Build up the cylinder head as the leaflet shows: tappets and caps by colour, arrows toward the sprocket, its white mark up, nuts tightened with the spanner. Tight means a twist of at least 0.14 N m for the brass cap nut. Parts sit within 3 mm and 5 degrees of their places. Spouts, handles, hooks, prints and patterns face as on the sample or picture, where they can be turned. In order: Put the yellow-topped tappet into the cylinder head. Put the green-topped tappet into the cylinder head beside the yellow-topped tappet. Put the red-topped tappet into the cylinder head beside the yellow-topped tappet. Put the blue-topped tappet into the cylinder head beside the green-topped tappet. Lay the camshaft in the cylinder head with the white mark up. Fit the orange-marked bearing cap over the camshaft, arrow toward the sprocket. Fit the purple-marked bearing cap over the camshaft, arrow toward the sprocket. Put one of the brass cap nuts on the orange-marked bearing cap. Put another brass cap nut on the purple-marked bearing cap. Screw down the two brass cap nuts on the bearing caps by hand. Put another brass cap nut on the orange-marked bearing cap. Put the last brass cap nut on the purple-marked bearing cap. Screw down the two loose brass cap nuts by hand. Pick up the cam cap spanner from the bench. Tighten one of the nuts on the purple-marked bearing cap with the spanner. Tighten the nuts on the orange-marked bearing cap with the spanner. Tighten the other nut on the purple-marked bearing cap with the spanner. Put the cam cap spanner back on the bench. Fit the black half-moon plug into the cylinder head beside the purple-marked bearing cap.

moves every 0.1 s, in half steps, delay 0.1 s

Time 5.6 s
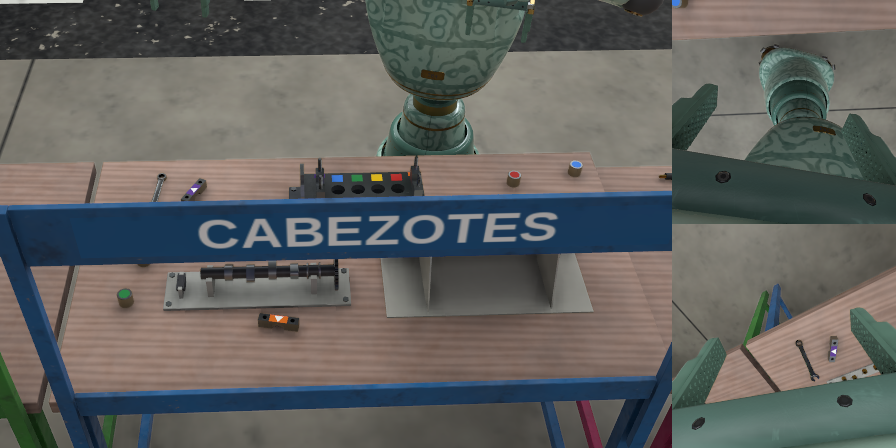C545 R415759683500600500597500476110e485722676 L589761661500600500403500524110e659725648

hold
L501500502 B501499501
B503497504
B505493507
B508490511
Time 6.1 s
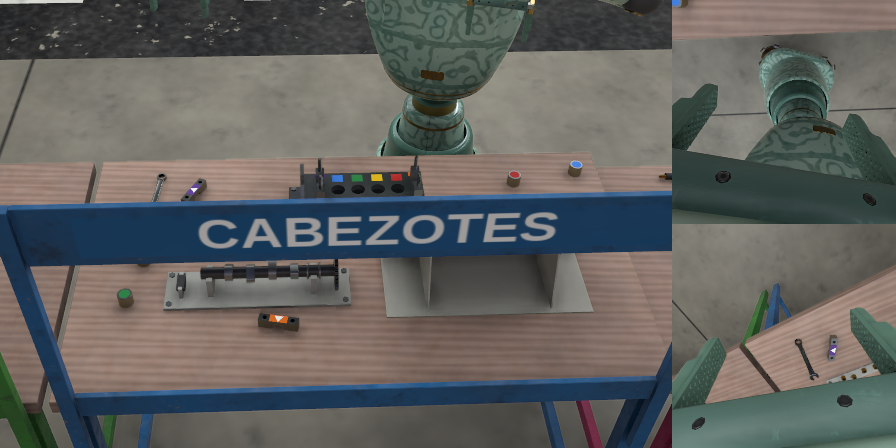C545 R415759681500600500597500477110e485722675 L589761660500600500403500523110e659725648

R498500501 B511486515
B514483518
B516481521
B518478524
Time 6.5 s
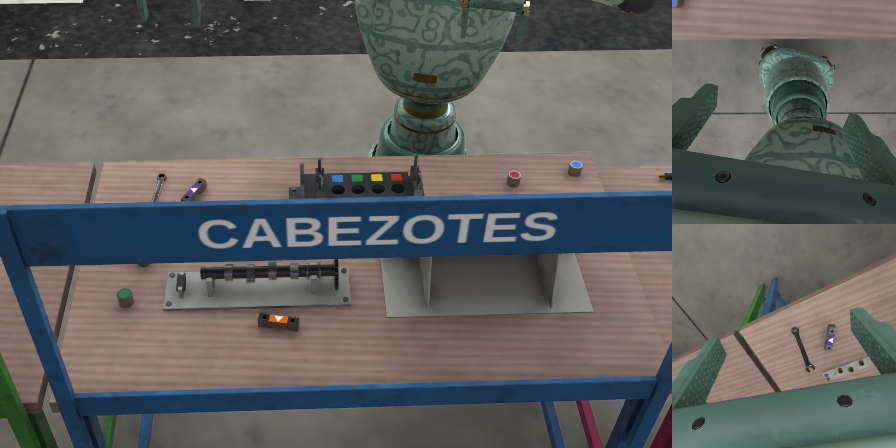C545 R410759671500600500598500482110e481722669 L586761658500600500402500519110e656725649

B520475528
B522473530
B524471532
B526469534
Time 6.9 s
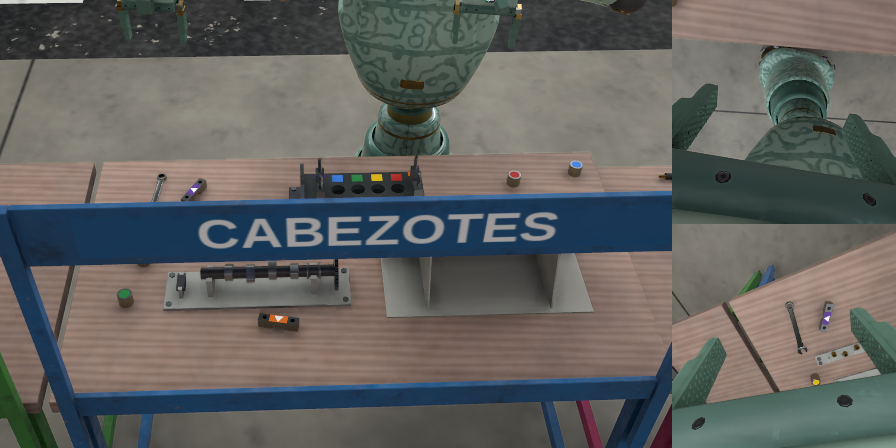C545 R405759651500600500599500490110e476722656 L581761653500600500401500511110e652725650

B527468536
B528467537
B528466537
B529466538
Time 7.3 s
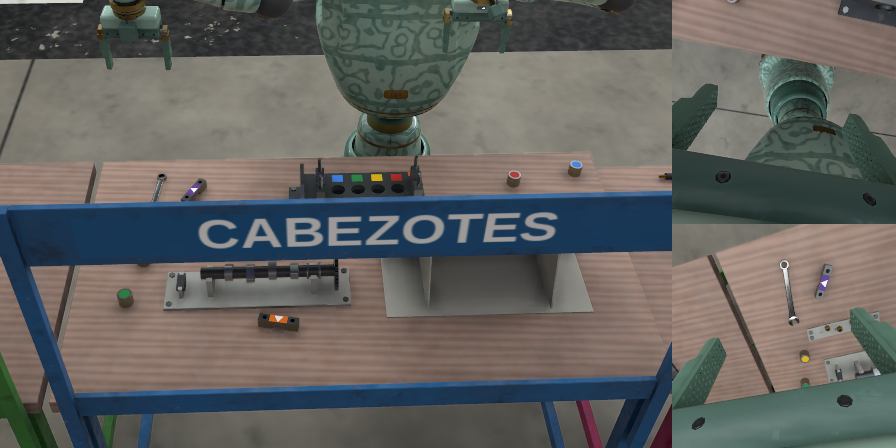C545 R400759625500600500600500501110e470722638 L575761646500600500400500500110e646725650

B529466538
R501498502 B529465538
B528466537
B527468536
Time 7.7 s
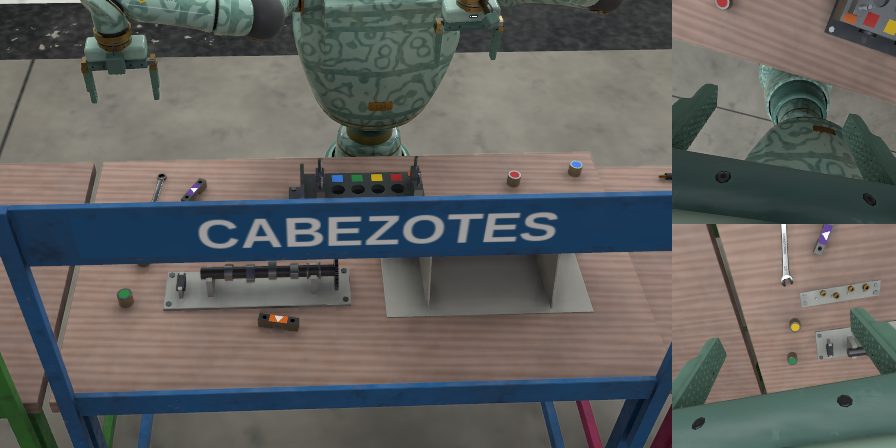C545 R398759598500600500599500512110e466722618 L569761637500600500401500489110e639725650

B526469535
B525470533
B524472531
B522474528
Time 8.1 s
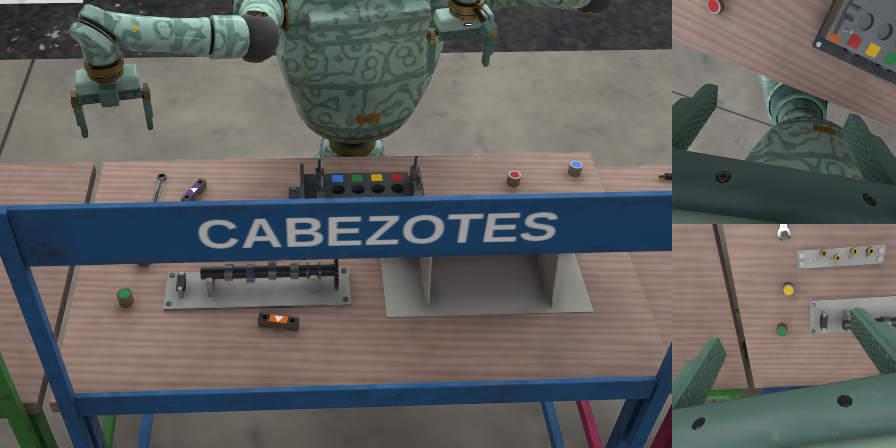C545 R399759573500600500598500522110e465722600 L565761630500600500402500479110e634725649

B519476526
B517479523
B514482520
B512485516
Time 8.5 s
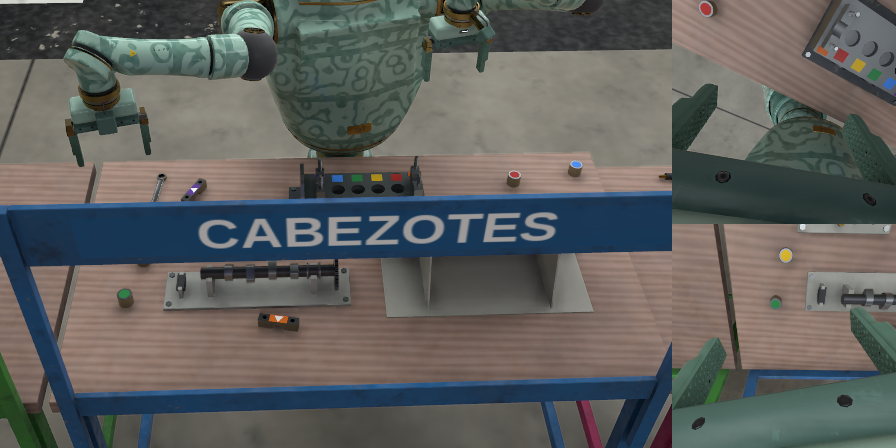C545 R401759555500600500596500529110e465722585 L562761624500600500404500472110e629725648

B510488513
B507492509
B504495505
hold
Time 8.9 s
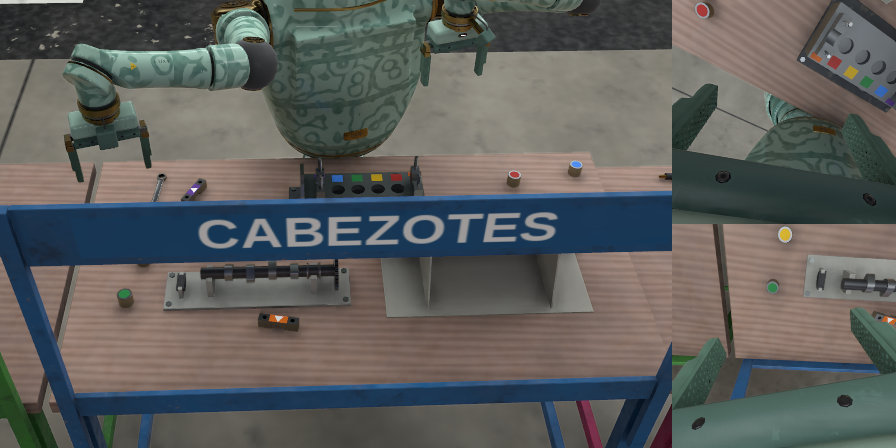C545 R402759546500600500595500532110e465722578 L561761621500600500405500468110e627725647

L499498503
hold
hold
R499512503500492500460 L512510504500494500460
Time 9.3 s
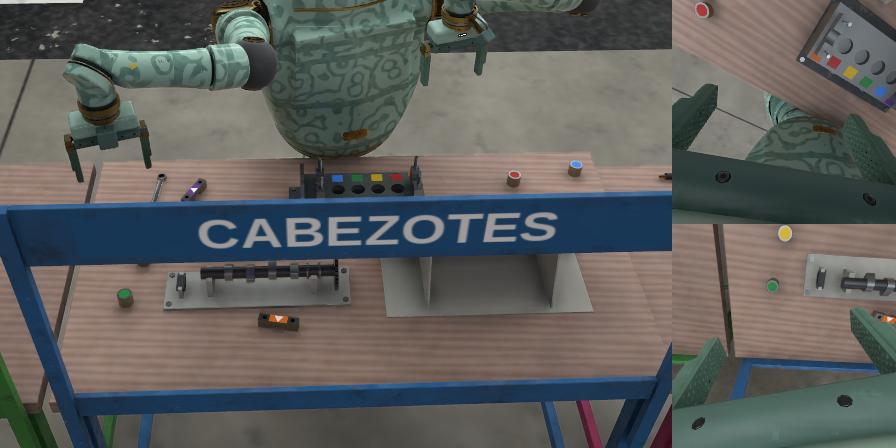C545 R402759546500600500595500532110e465722577 L561761621500600500405500468110e627725647

R498530508500480500460 L529522507500488500460
R498552516500464500460 L551540512500478500460
R497574521500448500477 L570556516500468500468
R494598528500434500500 L589572518500460500500
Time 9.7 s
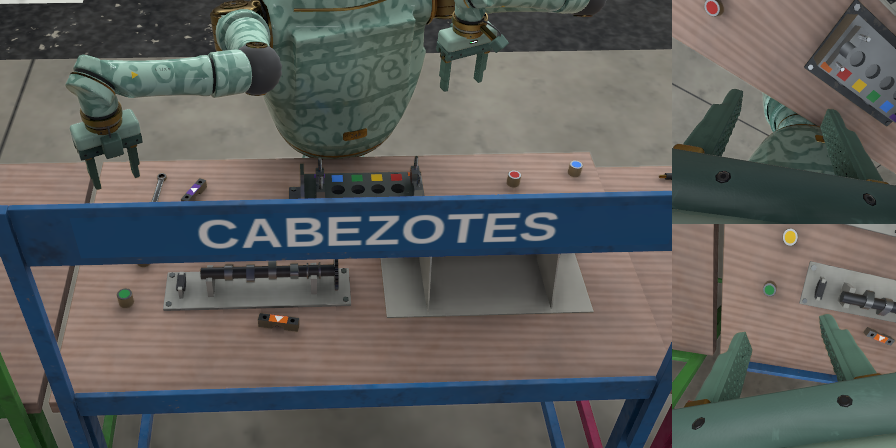C545 R402767548500600500587500550048e467724577 L569767622500600500410500457067e631729652

R495614532500422500500 L601582522500454500500
R494624535498414501500 L608586525500450500500
R494628535498412501500e507540493 L608588525499450498500
R492628534499414503500e500538493 L609588523499450498500
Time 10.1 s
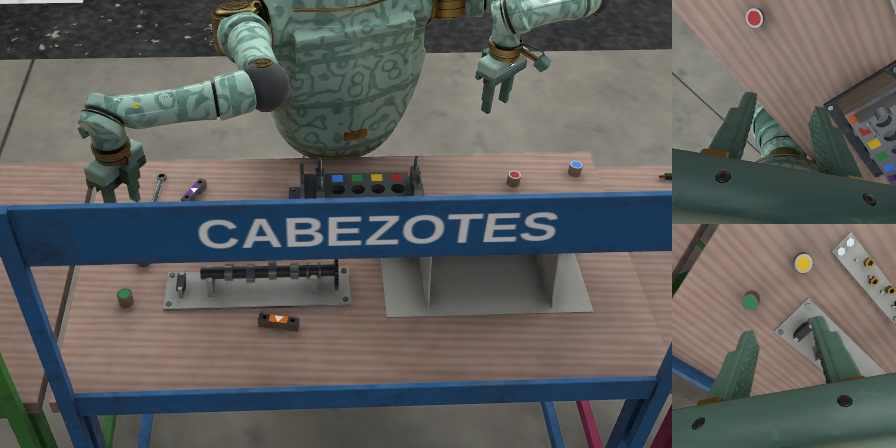C545 R401789554501600500552500585047e470732576 L588782626499600500426500433047e641741674

R493622533501416502500 L611586522499450498500
R496606529500426500500 L612586524501450497500
R495588525500440500500 L612590524502450499500
R497560517498458501500 L611588522499450498500
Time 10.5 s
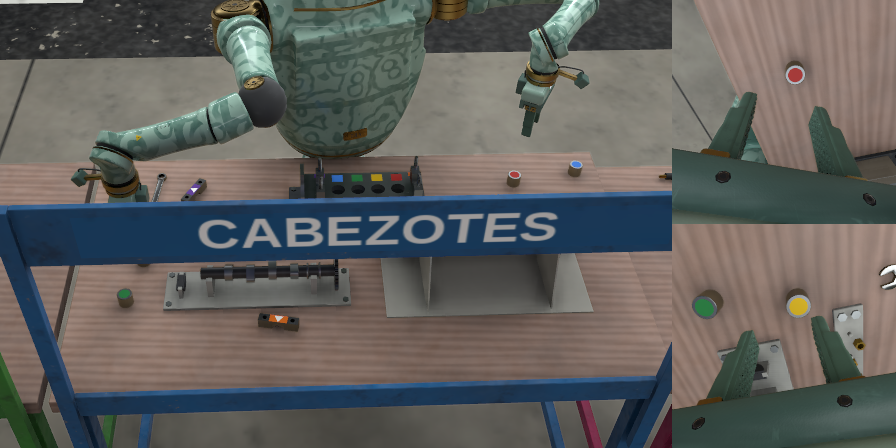C545 R400817561501600500489500599047e468741574 L614803632500600501459500409047e643749697

R498538511498472501500 L608584522499452498500
R499518506 L600576520499456498500
R499506503500496500500 L584564514499462498500
R500500500 L562546510499472498500
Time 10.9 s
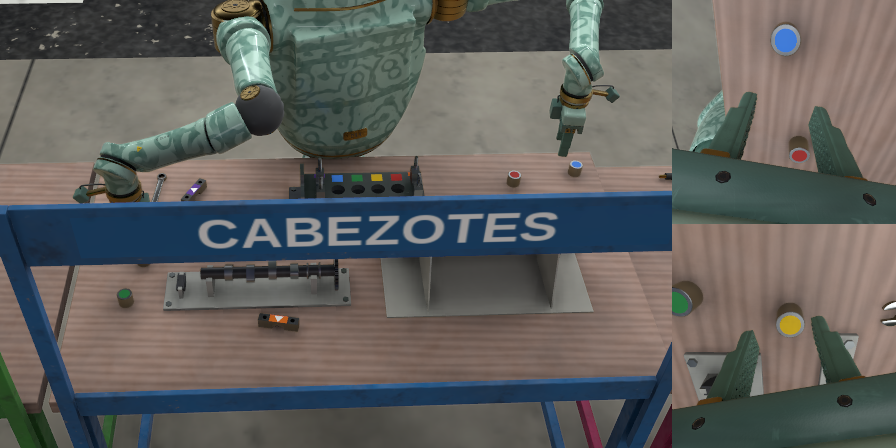C545 R399824563500600500472500596047e467745573 L635821636499600501491500400047e641751707

L539530505499482498500
L519514504
L506504501
hold
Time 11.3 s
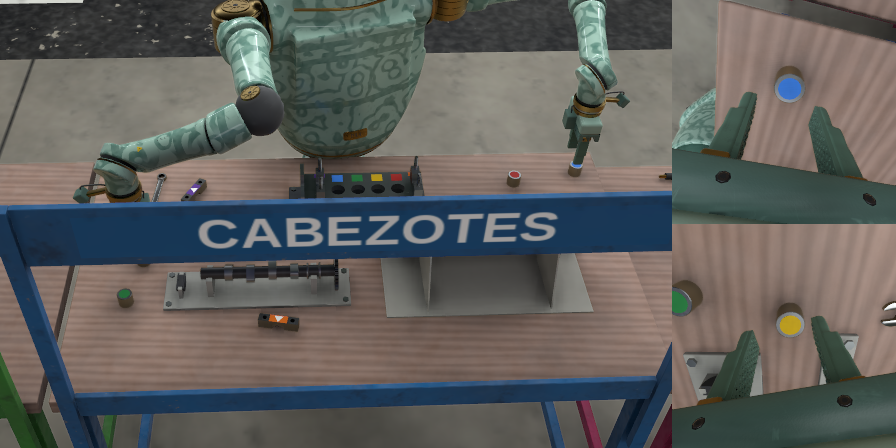C545 R399824563500600500472500596047e467745573 L642827638500600500502500400047e641751708

hold
hold
hold
L499498498
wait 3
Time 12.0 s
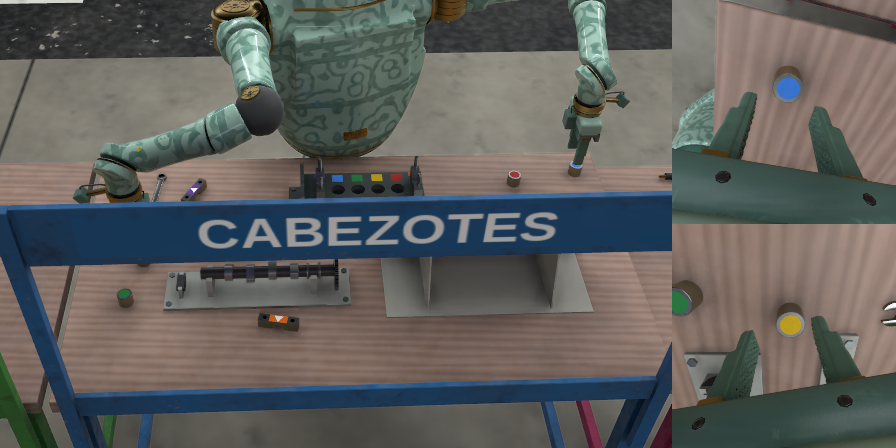C545 R399824563500600500472500596047e467745573 L642826637500600500502500400047e641751708

R501504502500494500500
R503512505500486500500
R507520507500474500500
R508526509500468500500
R507532507500470500500
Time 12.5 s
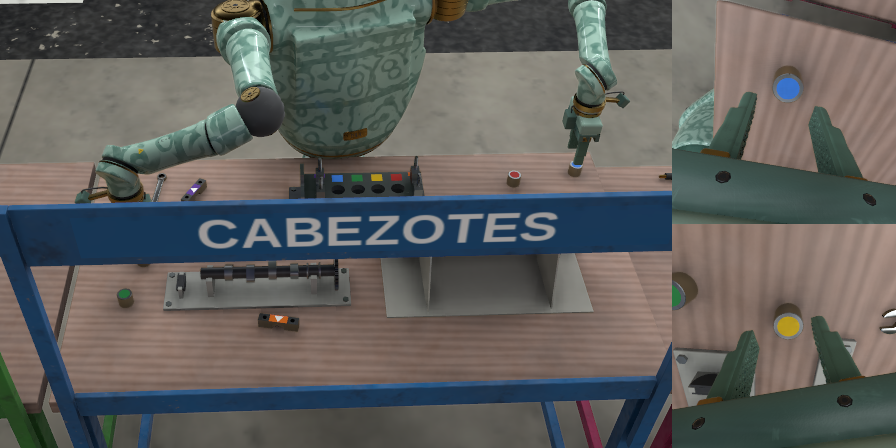C545 R400826564500600500462500593047e467746573 L642826637500600500502500400047e641751708

R504534507500478500500
R502532503500488500500
R501526502
R500514500
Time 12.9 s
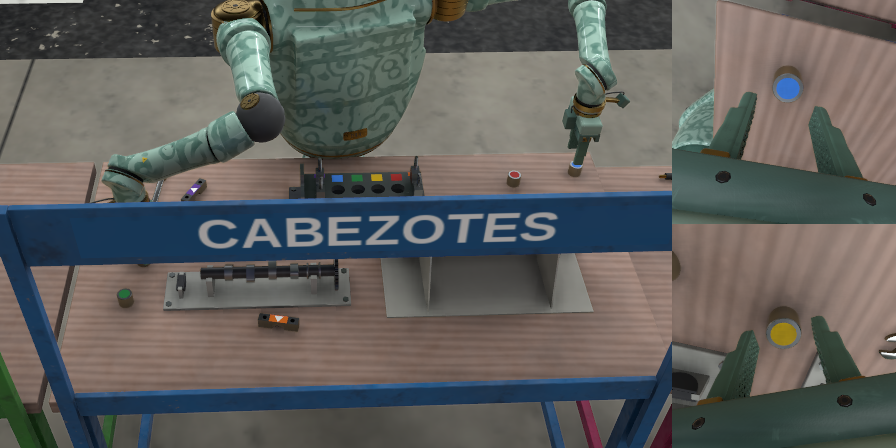C545 R401833565500600500448500585047e467750573 L642826637500600500502500400047e641751708

hold
hold
R501500502500500500477
hold
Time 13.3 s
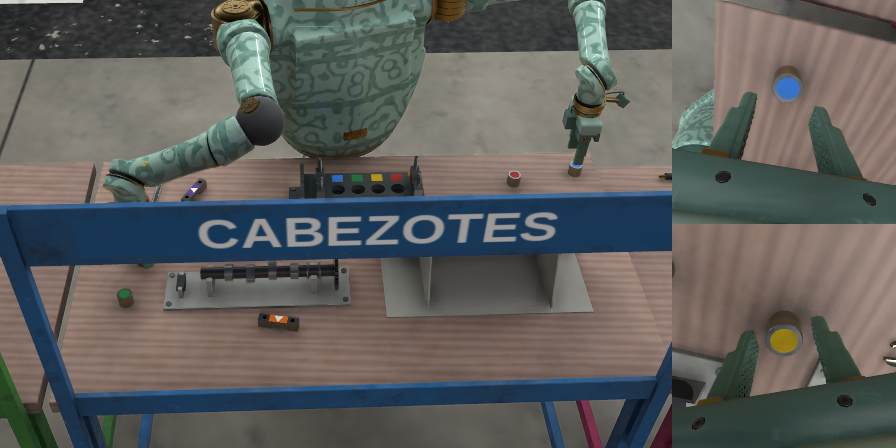C545 R401835565500600500447500585047e467751573 L642826637500600500502500400047e641751708

hold
hold
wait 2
R498482501e497480499
R498462501
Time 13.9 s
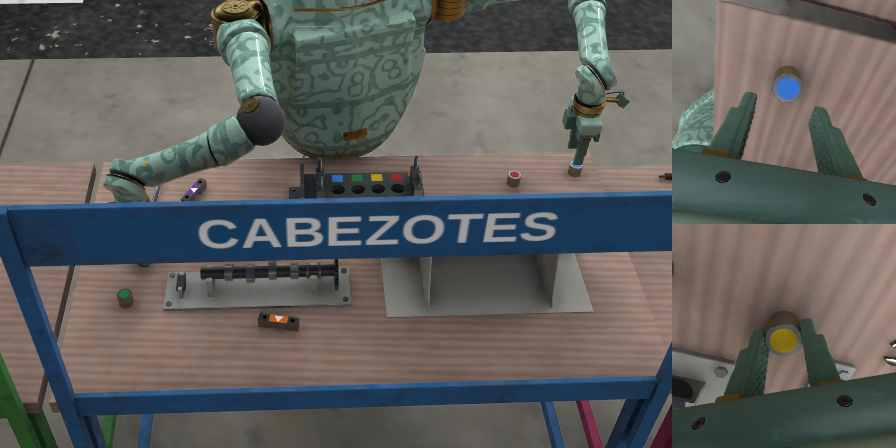C545 R402835565500600500447500585029e467751573 L642826637500600500502500400047e641751708

R500432500
R500406500
R497380509504508499500
R493366522509520503500
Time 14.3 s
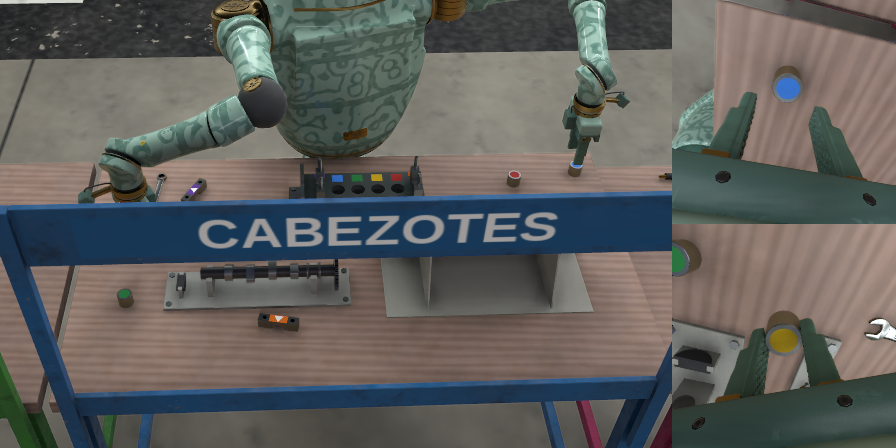C545 R402819565500600500448500585029e468741574 L642826637500600500502500400047e641751708

R488364539518536509500
R488364554524548515500
R490364562526556521500
R494366564526560528500
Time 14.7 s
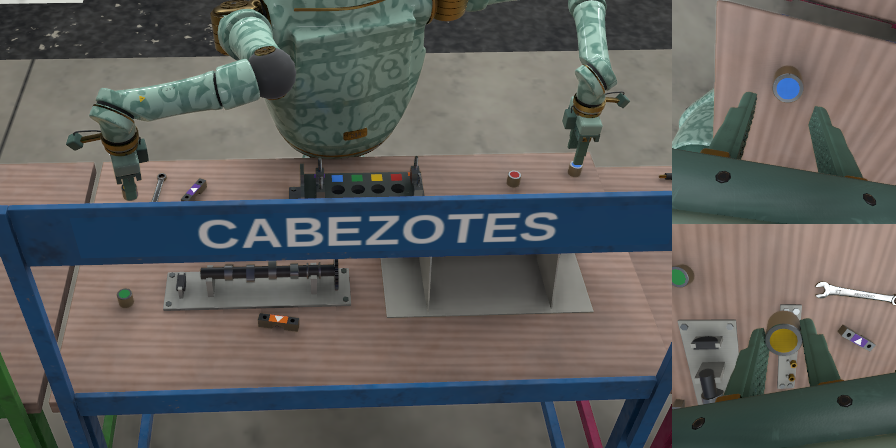C545 R400791574494599514474485595029e473727578 L642826637500600500502500400047e641751708

R501368567525562534500
R510368570525562541500
R524372573525560546500
R537374577528558549500
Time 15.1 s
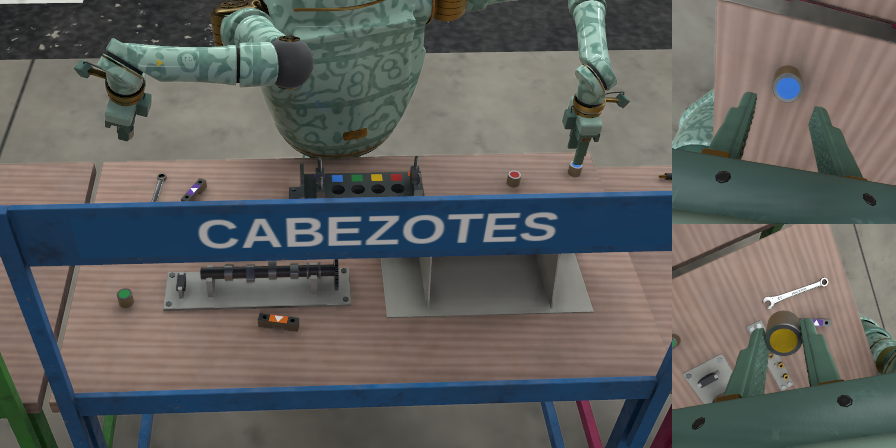C545 R401763588480591536523469592029e481724582 L642826637500600500502500400047e641751708

R549378578530556549500e549514523 Le500502500
R558384577530556549500e539532512
R569388574533556550500e524562496
R574398568535556549500e501586480
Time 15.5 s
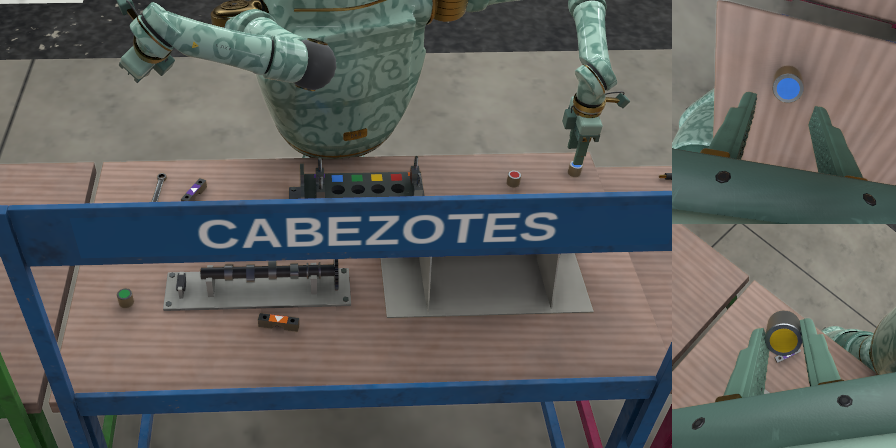C545 R412738604470572562567470567029e491728586 L642826637500600500502500400047e641751708

R577416554537556548500e481600472
R581430542537558545500e459606467
R589448530534558544500e457598476
R596462518531560547500
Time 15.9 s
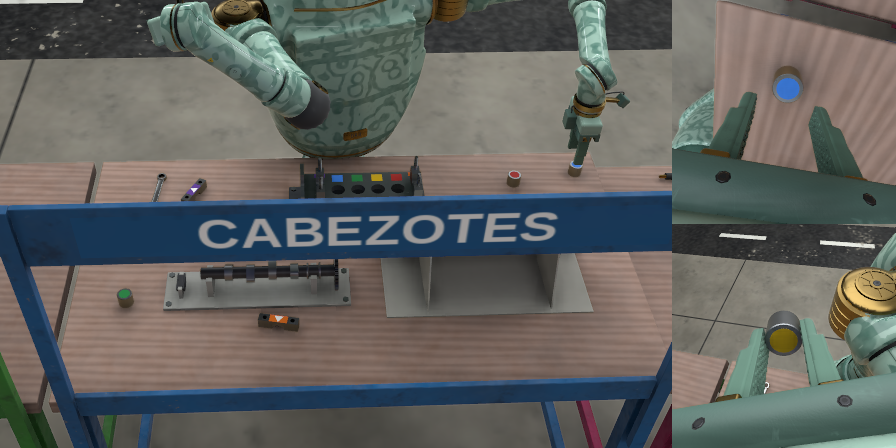C545 R426723614478548585593483534029e488747581 L642826637500600500502500400047e641751708

R604476508527562547500e466572492
R613488500519562547500e456574491
R617508487510564548500e423582486
R618526479504566550500e371586483
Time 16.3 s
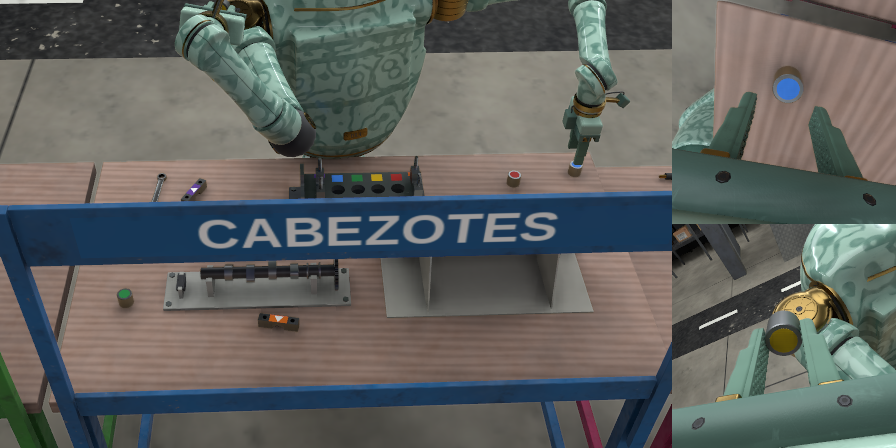C545 R451717616509528596597518486029e481763579 L642827637500600500502500400047e641751708

R614544470498564552500e323572486
R615560460492562553500e306538494
R610576453484560552500e327498504
R608590450479558552500e364472509
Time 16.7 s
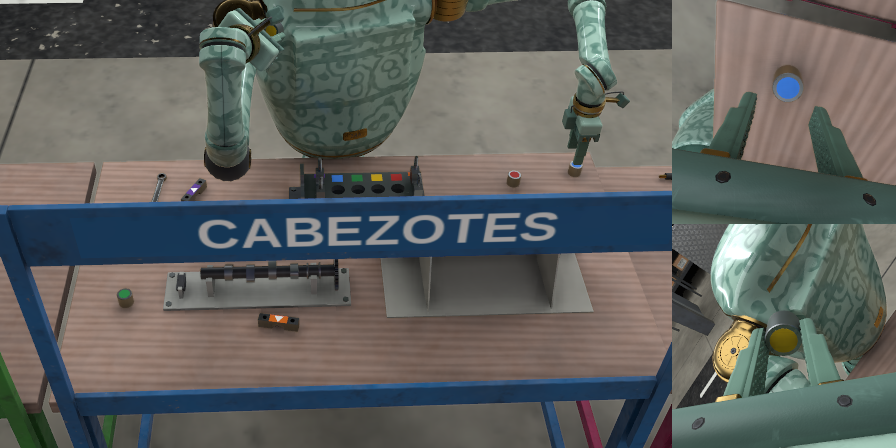C545 R476727609537540584569549446029e450776576 L642826637500600500502500400047e641751708

R602604451476552554500e420468505
R594612454475546553500
R590618462471540550500
R584620468469536552500
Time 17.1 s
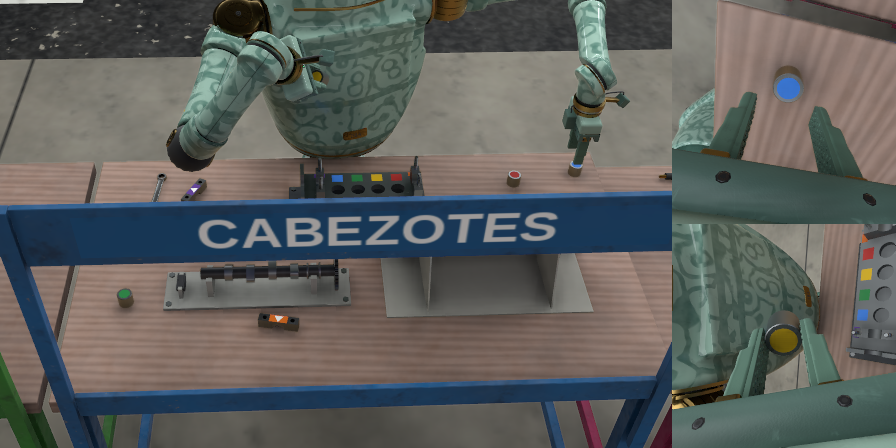C545 R497749599541568560525555420029e432771577 L642826637500600500502500400047e641751708

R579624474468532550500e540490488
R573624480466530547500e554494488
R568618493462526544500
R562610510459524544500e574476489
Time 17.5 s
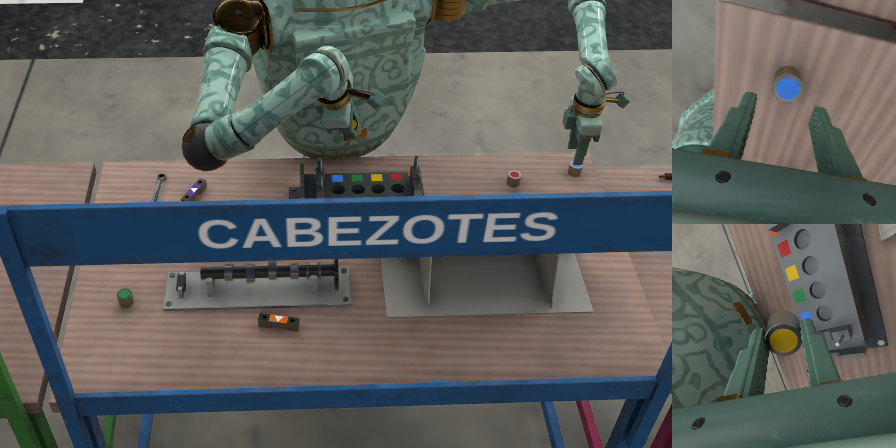C545 R513775594524591534489537408029e440768574 L642827637500600500502500400047e641751708

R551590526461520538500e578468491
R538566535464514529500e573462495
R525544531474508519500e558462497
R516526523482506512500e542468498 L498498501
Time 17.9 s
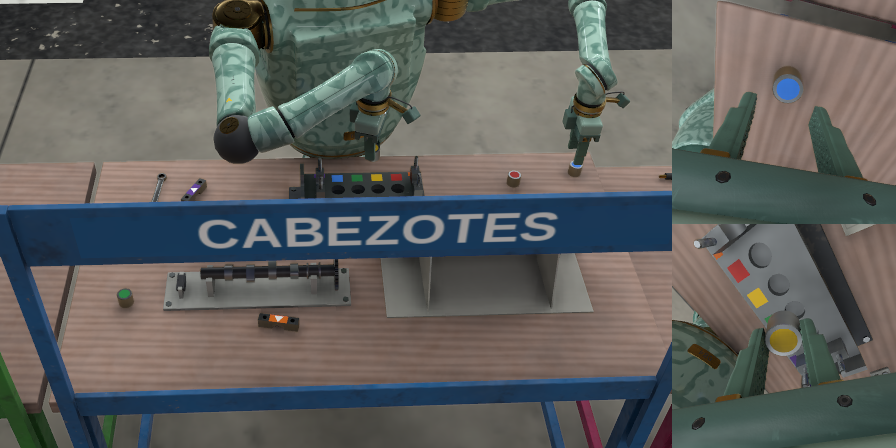C545 R522791599504600509473510404029e456762572 L642827637500600500502500400047e641751708

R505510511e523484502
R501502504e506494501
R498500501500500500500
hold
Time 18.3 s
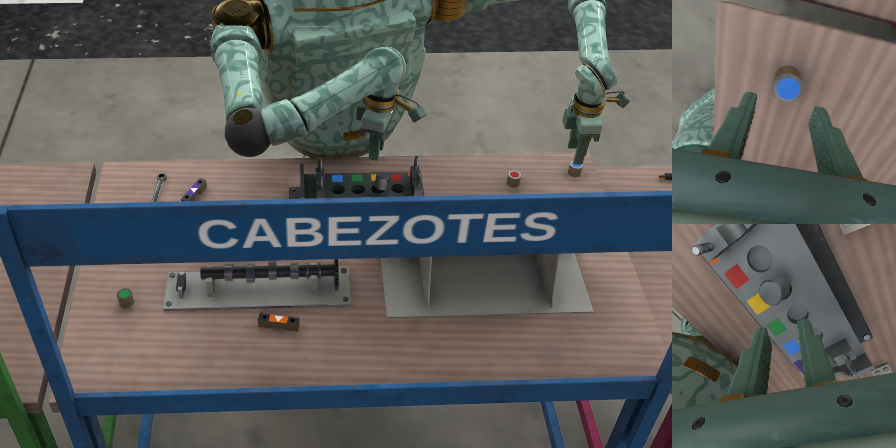C545 R524795602498600501470500405024e461757572 L642826637500600500502500400047e641751708

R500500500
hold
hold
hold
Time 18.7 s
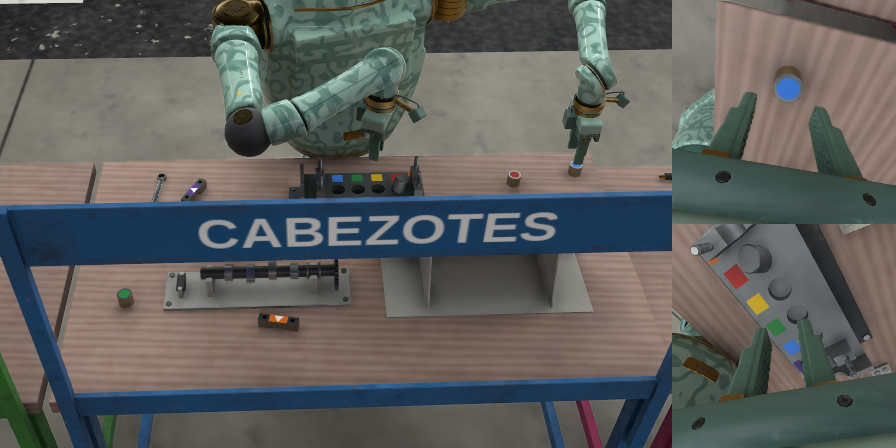C545 R524795602498600501470500405024e461757572 L642826637500600500502500400047e641751708

R503504501498494494516
R507510500497488488500
R512518499494478480500
R517524496494470473500
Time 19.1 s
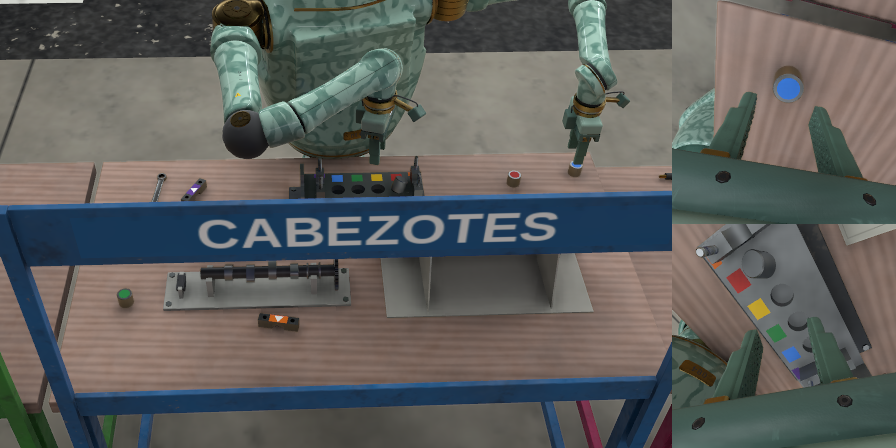C545 R525796602504600499476500403040e460759572 L642826637500600500502500400047e641751708

R522528497497462466500
R523530499499458462500
R524532501501456458500
R524532501504456459500
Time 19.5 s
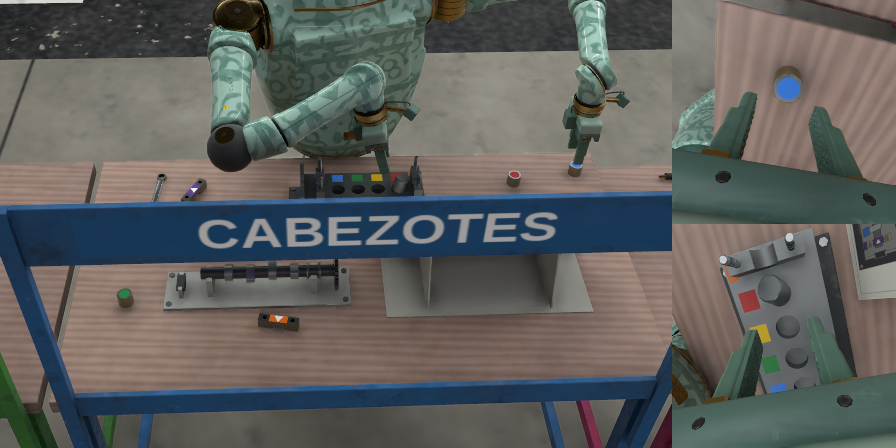C545 R530802601528596501504500400040e452768574 L642826637500600500502500400047e641751708

R521528503506460462500
R519524504507466467500
R515518504507474474500
R508510502506484484500
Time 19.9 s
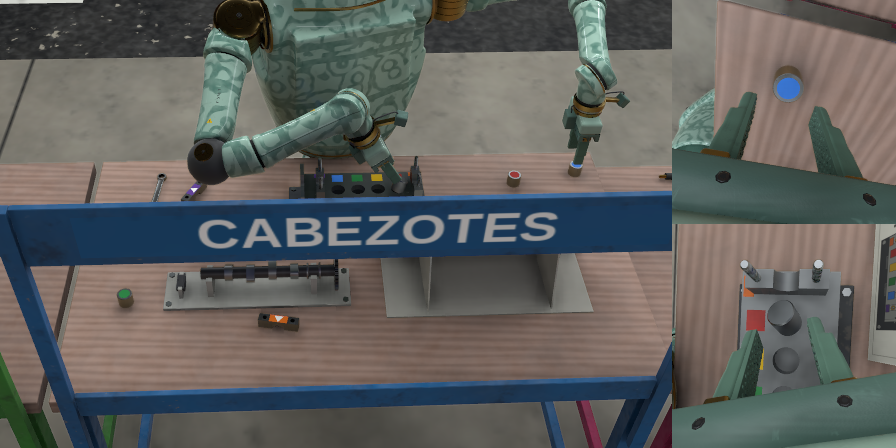C545 R535808602549585516532500405040e441781579 L642826637500600500502500400047e641751708

R503506501504492492500
hold
hold
hold
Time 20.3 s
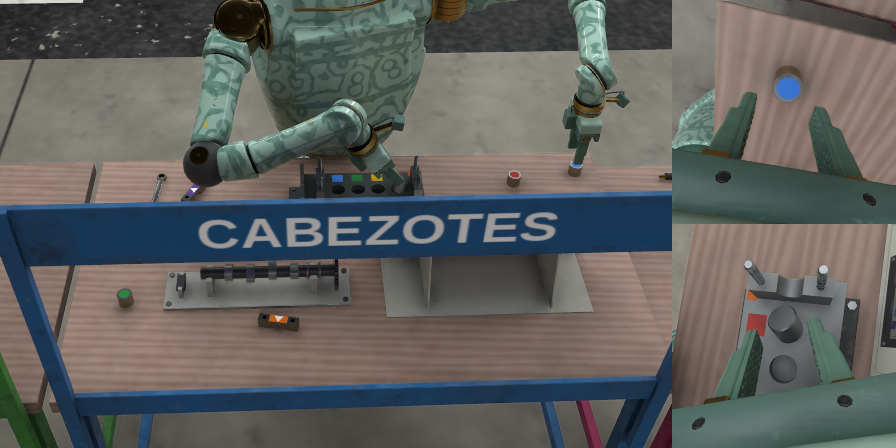C545 R535809602553582521537500407040e438785581 L642826637500600500502500400047e641751708

hold
R504510502
R508522504
R511530505498500501500
R512530507
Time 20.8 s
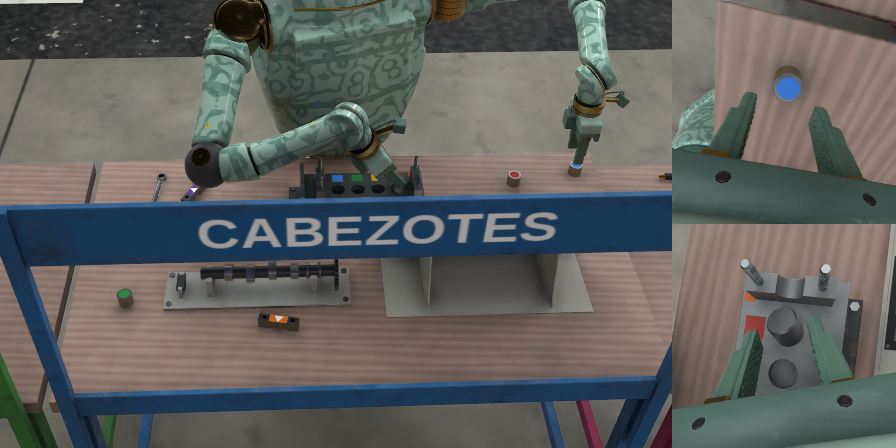C545 R537812602553582521537500407040e438786581 L642826637500600500502500400047e641751708

R512528507
R508524504
R504514502
hold
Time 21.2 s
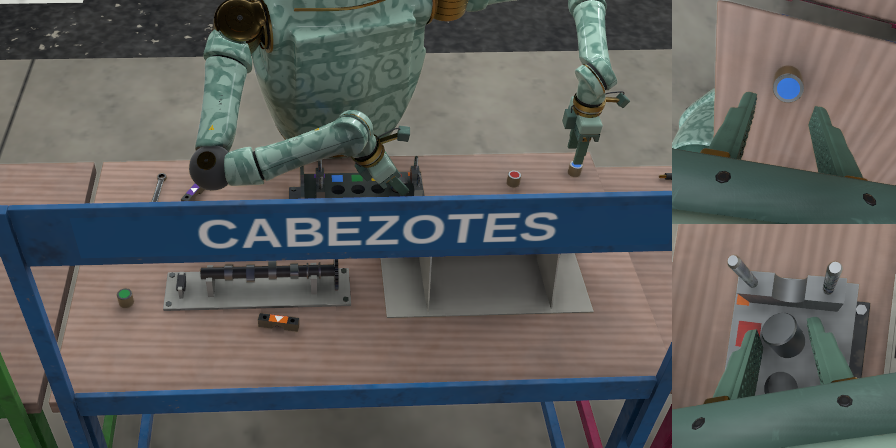C545 R539818603552583521537500407040e440789583 L642826637500600500502500400047e641751708

hold
R501500502500500500483
Re501508504
hold
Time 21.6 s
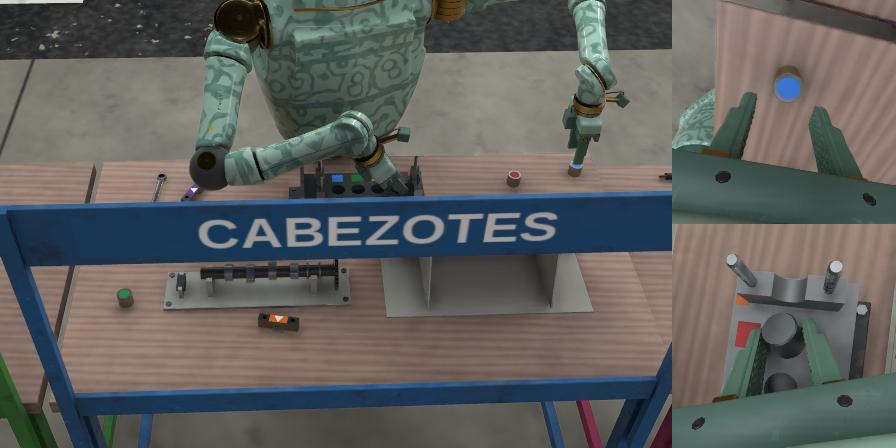C545 R539818603552583521537499407031e440789583 L642826637500600500502500400047e641751708

hold
hold
R498502501500500500493
R498502501500500500504
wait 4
R498488501
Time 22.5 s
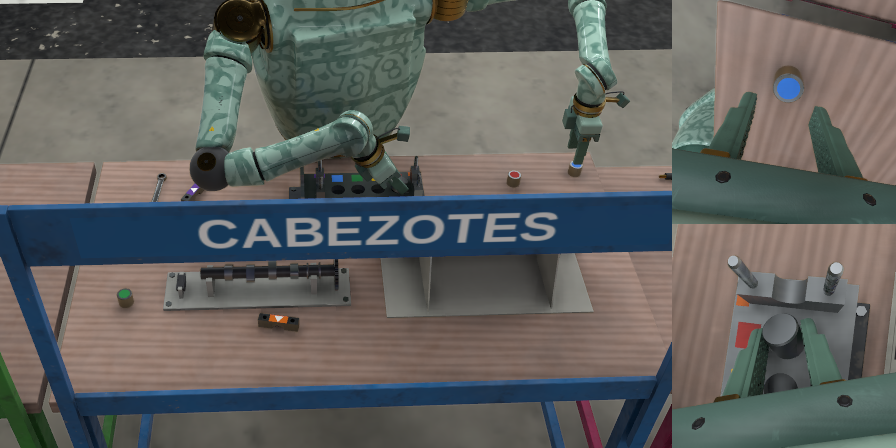C545 R539818603553582520537499407030e440790584 L642826637500600500502500400047e641751708

R500470500
R500446500
R500428500
R499418503
